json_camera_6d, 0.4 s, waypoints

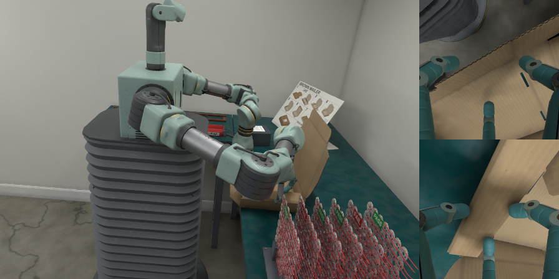R 234 191 1084, -5 82 57, 11 -56 82, 58, tips 0 -37 139, 32 18 138, -32 18 139. L 120 106 1291, -13 87 47, 9 -46 88, 90, tips 0 53 147, 46 -26 146, -46 -27 146. Base. Camera 661, 7 -91 -41
{"right": {"position": [0.234, 0.191, 1.084], "rotation": [-0.992, -0.104, 0.067, 0.114, -0.562, 0.819], "gripper": 0.058, "thumb": [0.000, -0.037, 0.139], "index": [0.032, 0.018, 0.138], "middle": [-0.032, 0.018, 0.139]}, "left": {"position": [0.120, 0.106, 1.291], "rotation": [-0.988, -0.155, 0.015, 0.086, -0.460, 0.884], "gripper": 0.090, "thumb": [0.000, 0.053, 0.147], "index": [0.046, -0.026, 0.146], "middle": [-0.046, -0.027, 0.146]}, "base": [0.000, 0.000, 0.000]}

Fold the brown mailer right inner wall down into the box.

{"right": {"position": [0.234, 0.192, 1.084], "rotation": [-0.992, -0.104, 0.067, 0.114, -0.561, 0.820], "gripper": 0.057, "thumb": [0.000, -0.037, 0.139], "index": [0.032, 0.018, 0.138], "middle": [-0.032, 0.018, 0.139]}, "left": {"position": [0.132, 0.132, 1.298], "rotation": [-0.988, -0.154, -0.001, 0.071, -0.462, 0.884], "gripper": 0.090, "thumb": [0.000, 0.053, 0.147], "index": [0.045, -0.026, 0.146], "middle": [-0.046, -0.027, 0.146]}, "base": [0.000, 0.000, 0.000]}
